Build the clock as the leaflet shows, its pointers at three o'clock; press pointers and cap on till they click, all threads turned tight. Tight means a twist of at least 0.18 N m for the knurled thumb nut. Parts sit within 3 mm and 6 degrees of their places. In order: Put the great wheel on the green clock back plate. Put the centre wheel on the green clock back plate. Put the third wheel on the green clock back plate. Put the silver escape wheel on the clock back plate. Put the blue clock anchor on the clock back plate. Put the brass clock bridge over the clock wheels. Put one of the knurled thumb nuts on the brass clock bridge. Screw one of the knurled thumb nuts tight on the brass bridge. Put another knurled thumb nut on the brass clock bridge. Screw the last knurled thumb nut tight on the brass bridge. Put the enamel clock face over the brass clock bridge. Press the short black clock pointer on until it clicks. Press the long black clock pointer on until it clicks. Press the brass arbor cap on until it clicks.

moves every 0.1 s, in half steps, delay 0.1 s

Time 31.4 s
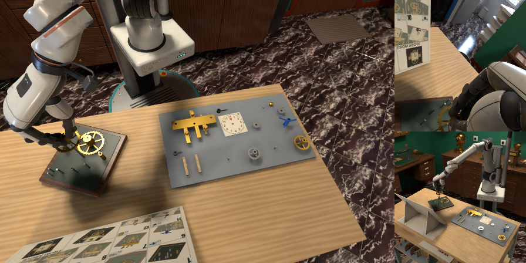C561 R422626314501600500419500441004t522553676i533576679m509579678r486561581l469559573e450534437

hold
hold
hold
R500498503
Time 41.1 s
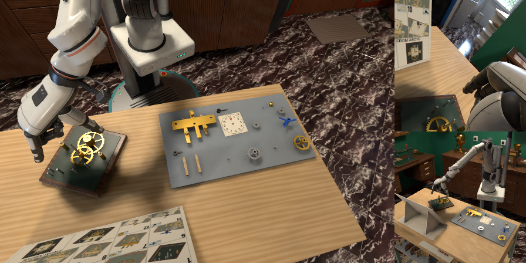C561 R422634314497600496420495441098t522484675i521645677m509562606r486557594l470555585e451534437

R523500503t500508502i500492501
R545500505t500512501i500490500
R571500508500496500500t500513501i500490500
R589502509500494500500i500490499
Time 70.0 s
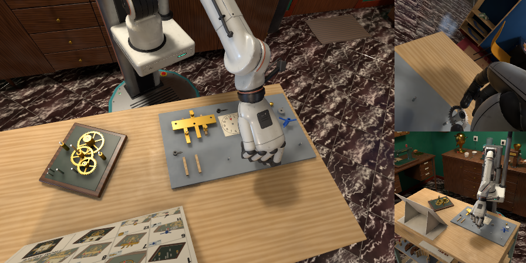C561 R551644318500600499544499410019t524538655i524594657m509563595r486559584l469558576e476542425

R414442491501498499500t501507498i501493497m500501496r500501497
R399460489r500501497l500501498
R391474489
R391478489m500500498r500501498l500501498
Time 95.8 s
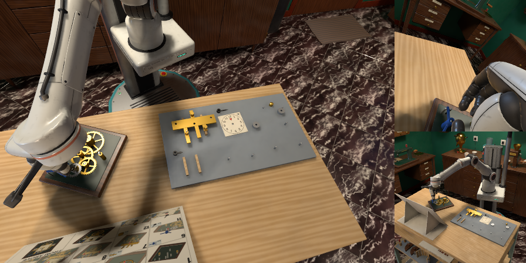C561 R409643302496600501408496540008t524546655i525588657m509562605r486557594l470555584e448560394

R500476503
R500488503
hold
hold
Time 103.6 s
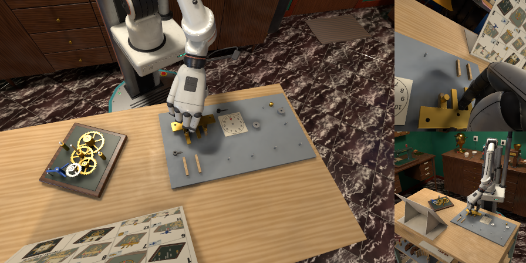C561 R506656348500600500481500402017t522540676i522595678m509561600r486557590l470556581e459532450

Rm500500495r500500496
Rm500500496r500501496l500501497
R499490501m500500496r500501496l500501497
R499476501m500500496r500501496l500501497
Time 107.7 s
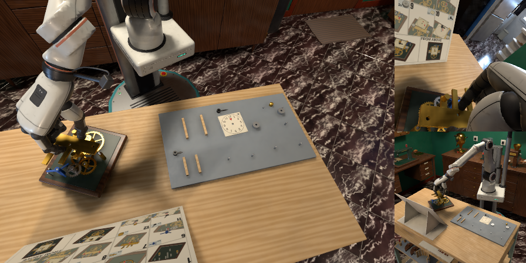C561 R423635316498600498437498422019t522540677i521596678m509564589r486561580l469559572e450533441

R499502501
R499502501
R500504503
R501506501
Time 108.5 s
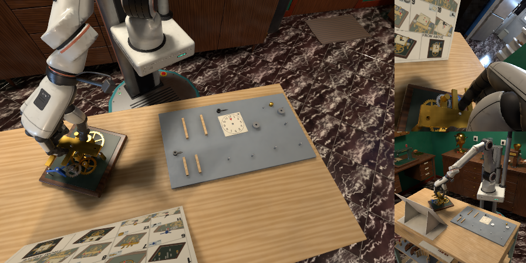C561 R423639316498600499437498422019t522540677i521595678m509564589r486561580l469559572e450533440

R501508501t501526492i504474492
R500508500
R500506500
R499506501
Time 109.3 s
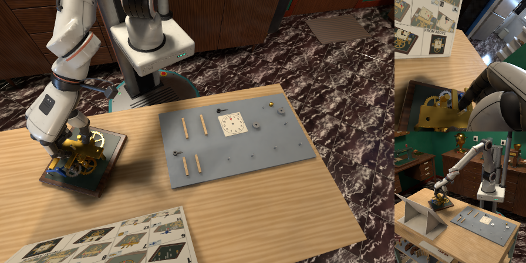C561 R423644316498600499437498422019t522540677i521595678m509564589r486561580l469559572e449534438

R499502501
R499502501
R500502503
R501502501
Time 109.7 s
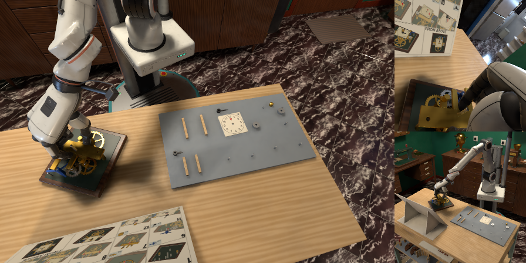C561 R423645316498600498437498422019t522540677i521595678m509564589r486561580l469559572e449534437

R501504501
R500506500
R499506501
R499502501
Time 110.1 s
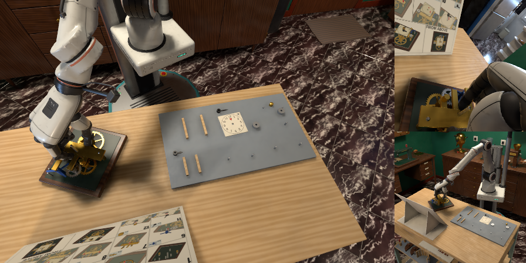C561 R423647316498600499437498422019t522540677i521595678m509564589r486561580l469559572e449534436

R501500501
R501500501
R500500500
hold
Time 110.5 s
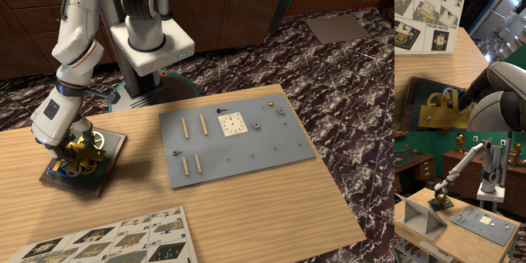C561 R423648316498600498437498422019t522540677i521595678m509564589r486561580l469559572e449534436

hold
R500496500
hold
Rt501525493
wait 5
Rt500524493
R501498501500500500500t500512497i502488497
Rt500499500i500501500
hold
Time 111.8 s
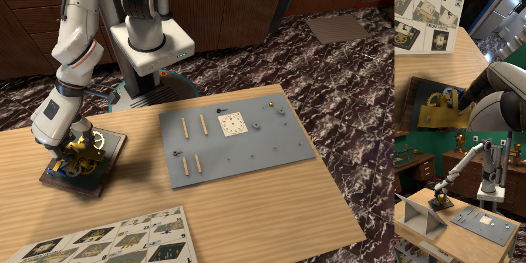C561 R423648316498600499437498422021t522539677i521597678m509564589r486561580l469559572e449534436

Rt500499500i500501500
Rt500498500i500501500
R499500501t500497500i500503500
Rt500496500i500504500
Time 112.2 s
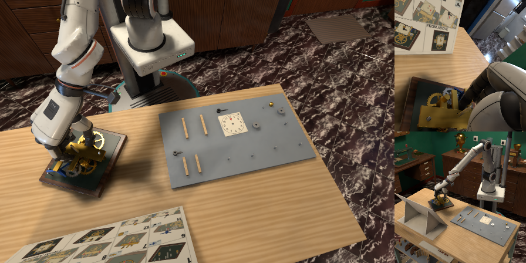C561 R423648316498600499437498422025t522536677i520600678m509564589r486561580l469559572e449534436

Rt500496500
Ri500499500r501500500l499500500
hold
hold
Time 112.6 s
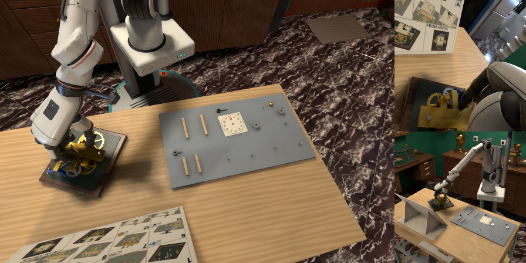C561 R423648316498600499437498422028t522533677i521600678m509564589r487561580l468559572e449534436

Rr499500500l501500500
Rt499500500
hold
hold
R500486503
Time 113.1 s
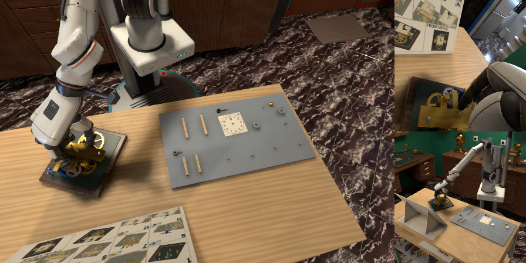C561 R423648316498600499437498422028t522533677i521600678m509564589r486561580l468559572e449534436

R500470503
R501450501m500500501r500500501l501500501
R501438501m500498506r500499502l501497503
R500442503m500497510r500495505l501498504
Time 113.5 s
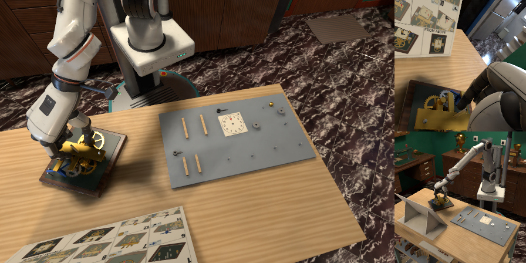C561 R423640316498600498437498422028t521533677i521600678m509564590r486561580l469559573e450533440

R500452503i501500500m500498511r500496506l501498507
R501472501m500498506r500497506
R500486500m500500503r499502506
Rm499500503r500501505l500500502
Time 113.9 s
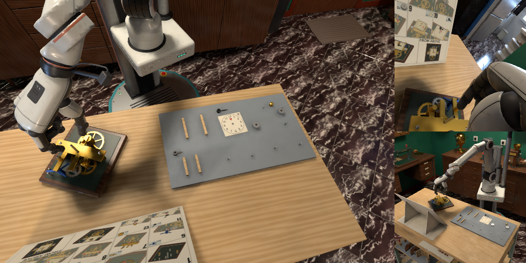C561 R423632316498600498437498422026t521533677i522600678m509561601r486557589l469556581e450533442

Rr500500503l500500502
Rm500501503r500500503l500500502
R501500501t500498500i499503500l501500502
Rt500487502i499515502
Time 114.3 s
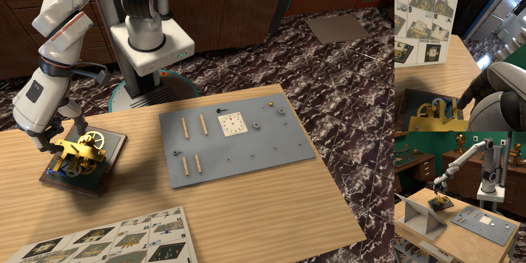C561 R423632316498600499437498422027t521533677i522600678m509561604r486557593l469556583e450533442

Rt500470502i499527502l501499501
Rt500464500i500538498
Rt500468497i501527497r500499500
Rt500481496i501517496
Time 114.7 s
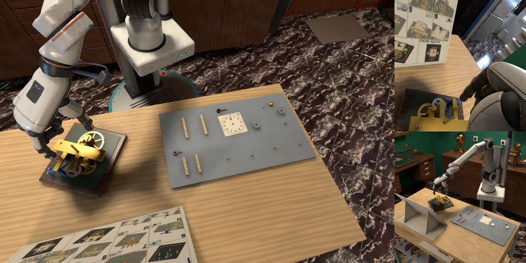C561 R423632316498600499437498422081t521498678i521638679m509562605r486558594l470555584e450533442

hold
hold
hold
hold
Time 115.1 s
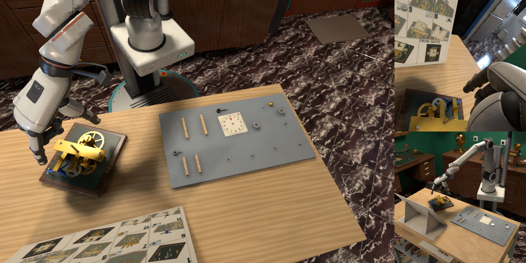C561 R423632316498600499437498422099t521485675i521648676m509562605r486557594l470555584e450533442

R524500507500498500500t500510501i500489502
R553502515500496500500t500516501i500483502
R578504523500492500500t500515501i500483501
R595506526500486500500t500513500i500487500
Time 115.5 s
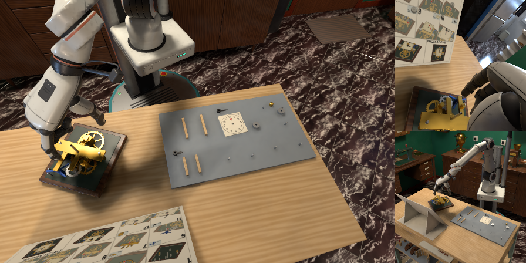C561 R435633319498600498440497420073t521502676i521629678m509562605r486557594l470555584e451532446

R602506527500480500500t500514500i500487500
R606508528501476499500t500514500i500487500
R606510528501472499500t500512500i500487495
R605510527500470497500t500510496i500488487
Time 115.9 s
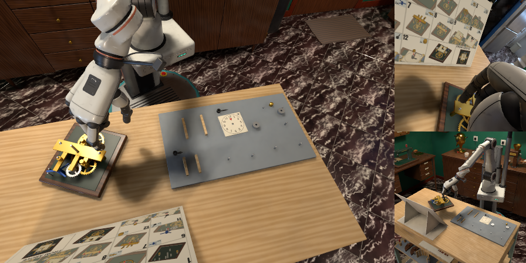C561 R458635325497600498457497410046t521519676i522610674m509562605r486557594l470555584e453531452

R606512528501466496500t501509489i502488480
R606510528503464497500t501509482i502490485
R606512528503464497500t501504489i502492493
R602512527501462496500t500504491i500497499
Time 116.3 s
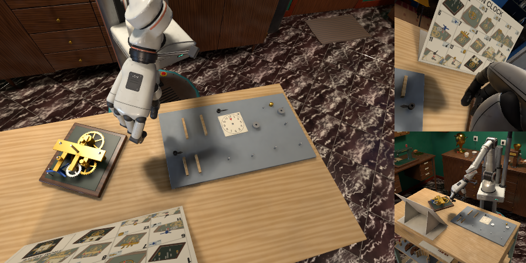C561 R478637331498600498478497403029t523529660i524598656m509562605r486557594l470555584e453531455

R598512526501462496500t501505494i500497500
R595512526501462496500
R594512524501462496500t501503499
R591512524500462497500t500502500
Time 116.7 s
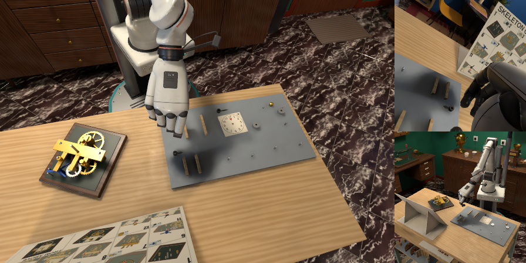C561 R499640337499600498506498400023t524534655i524595657m509562605r486557594l470555584e454531455

R589510523501460499500t500504500
R587512523503460497500t500503499i500498499r500500499
R585512522501462496500t501502500i500500499r500501500
R587510523501462496500i500501500
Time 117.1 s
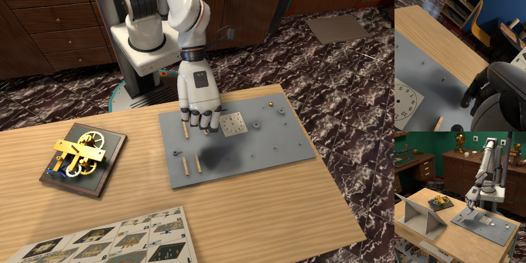C561 R518643342498600498534499406019t524538654i524594656m509562605r486557593l470555584e456531452

R582510522501462496500i500501501
R581510520501462496500t500501500
R581510520501462496500
R581510520501462496500
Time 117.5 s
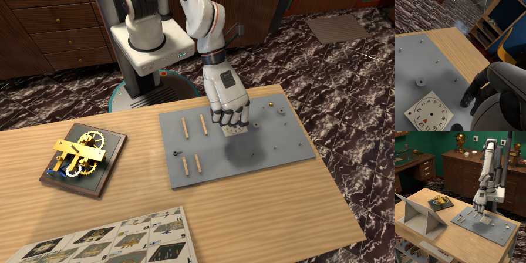C561 R536645347499600499559500419019t524538655i524595657m509562605r486558594l470555584e461532446

R579510519500462497500
R579510519501462496500
R575510520501462496500
R575510520501462496500
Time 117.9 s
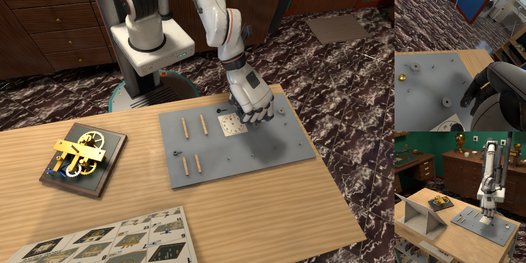C561 R552648351499600499579500439019t524538655i524595657m509562605r486558594l470555584e467535440

R577510519501462496500
R577510519501462496500
R572510517500462497500
R570510518500464497500
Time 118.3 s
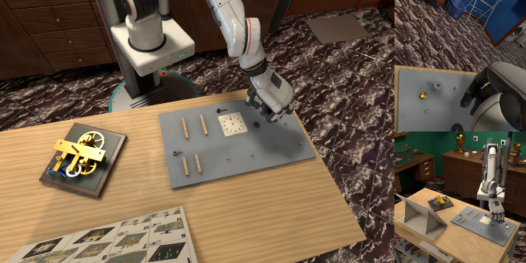C561 R569651356499600499594501465019t524538655i524595657m509562605r486558594l470555584e476539432

R570512518501464496500
R565512516501464496500
R557512513501470496500
R541510509500478497500
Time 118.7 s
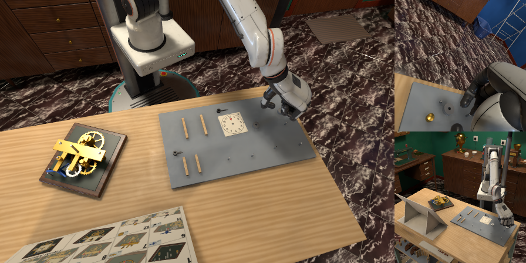C561 R584654360499600499600501491019t524538655i524595657m509562605r486558594l470555584e485545425

R521504504500488497500
R507500501
hold
hold
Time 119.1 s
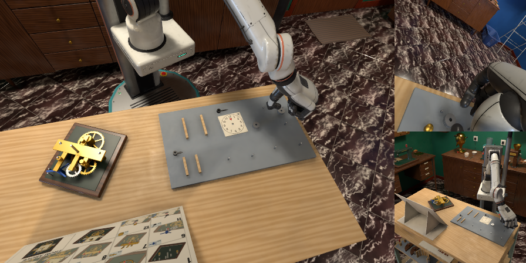C561 R586655361500600499600500495019t524538655i524595657m509562605r486558594l470555584e487547424

hold
hold
R496498499
hold
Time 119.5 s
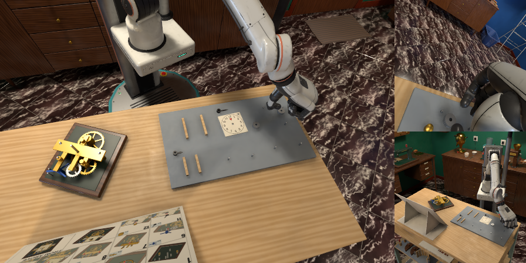C561 R586655360500600499600500495019t524538655i524595657m509562605r486558594l470555584e487546424

R496496499
hold
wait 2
R497500503
R497504506
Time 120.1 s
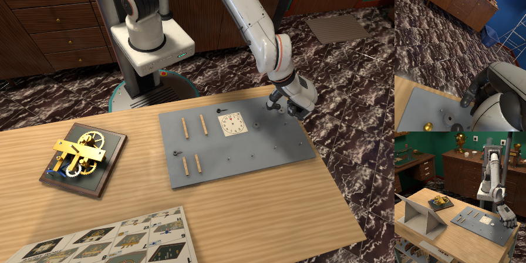C561 R586655360500600499600500495019t524538655i524595657m509562605r486558594l470555584e486546424

R499508507
R499508507
R500508506
R499508504
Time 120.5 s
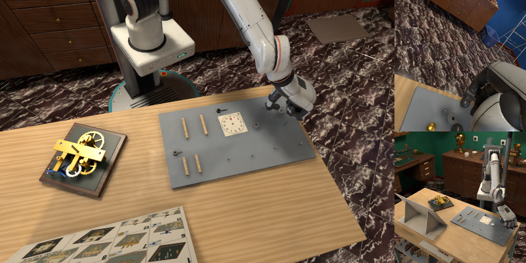C561 R586657362500600499600500495019t524538655i524595657m509562605r486558594l470555584e487547424

R499510504
R497508503
R499508501
R497508500
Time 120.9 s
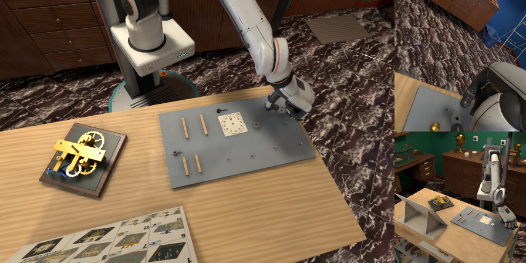C561 R586659362500600500600500495019t524538655i524595657m509562605r486558594l470555584e487547423

R497510500
R497510500
R499508501
R499506501
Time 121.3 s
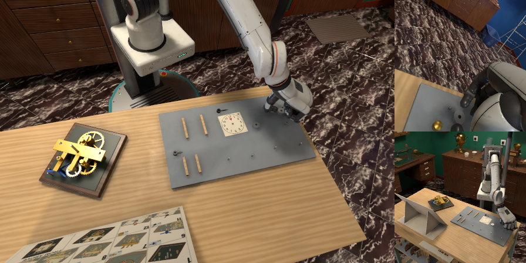C561 R586661362500600499600500495019t524538655i524595657m509562605r486558594l470555584e488548423

R499504501
R497502500
R497504500
R497506500
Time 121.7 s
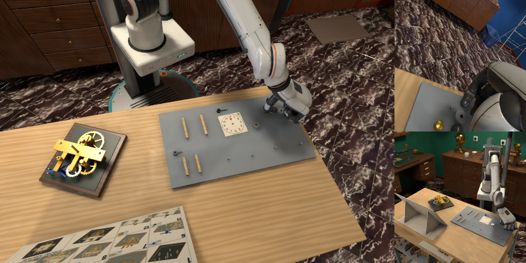C561 R586662362500600500600500494019t524538655i524595656m509562605r486558594l470555584e488548422

R497498500
hold
hold
hold
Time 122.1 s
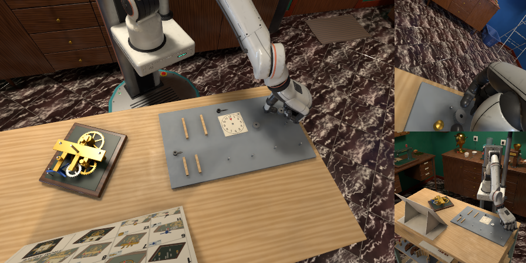C561 R586662362500600499600500495019t524538655i524595656m509562605r486558594l470555584e488548422

Ri499500500
hold
Rt500505500i500495500
hold
Ri500495500
Rt500502500i500495500
Ri500495500
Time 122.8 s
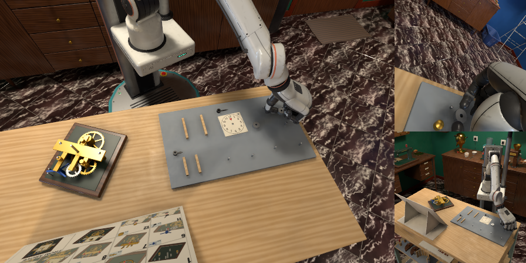C561 R586662362500600499600500495011t524543655i525589656m509562605r486558594l470555584e488548422

Rt500502500i501495500
Rt500503500i500500501
Rt500500499i500499499r500500499
Rt500502498i500497498m500500496r500500496l500501497
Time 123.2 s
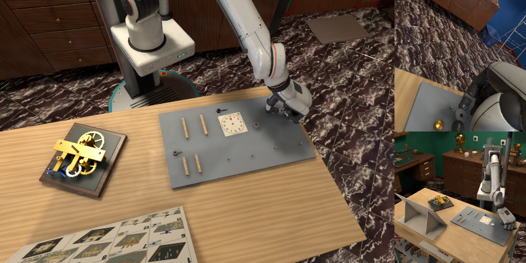C561 R586662362500600499600500495009t524545655i525587657m509562605r486558594l470555584e488548422

Rl501501496
Rt501504499i501496499m500500495r500500496
R499500501m500500495r500500496l501501497
Rr500500496l500501497
